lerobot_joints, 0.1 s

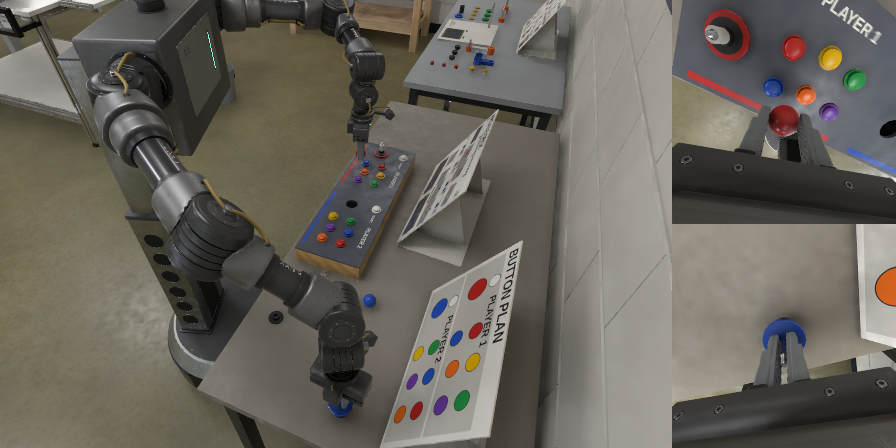R joints 81 52 -124 57 -52 16 34, 513 -599 50, 0 0 -100, 92 -39 0, 8. L joints 84 23 -105 92 -73 -6 156, 521 180 117, 0 0 -100, -5 -100 0, 33. Torso joints 882. Base. Camera 540 -949 907, -7 71 -70, 100 8 -1
{"right_j1.pos": 81.4, "right_j2.pos": 52.5, "right_j3.pos": -124.0, "right_j4.pos": 56.6, "right_j5.pos": -51.7, "right_j6.pos": 16.3, "right_j7.pos": 34.5, "right_grip.pos": 7, "left_j1.pos": 84.2, "left_j2.pos": 23.3, "left_j3.pos": -104.8, "left_j4.pos": 92.5, "left_j5.pos": -73.1, "left_j6.pos": -5.9, "left_j7.pos": 156.1, "left_grip.pos": 30, "t1.pos": 881.5, "forward.pos": 0.0, "left.pos": 0.0, "turn_left.pos": 0.0}

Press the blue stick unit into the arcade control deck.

{"right_j1.pos": 82.2, "right_j2.pos": 52.9, "right_j3.pos": -124.0, "right_j4.pos": 57.6, "right_j5.pos": -52.3, "right_j6.pos": 15.8, "right_j7.pos": 34.7, "right_grip.pos": 0, "left_j1.pos": 84.6, "left_j2.pos": 23.5, "left_j3.pos": -104.6, "left_j4.pos": 92.8, "left_j5.pos": -73.5, "left_j6.pos": -5.6, "left_j7.pos": 156.5, "left_grip.pos": 21, "t1.pos": 881.7, "forward.pos": 0.0, "left.pos": 0.0, "turn_left.pos": 0.0}
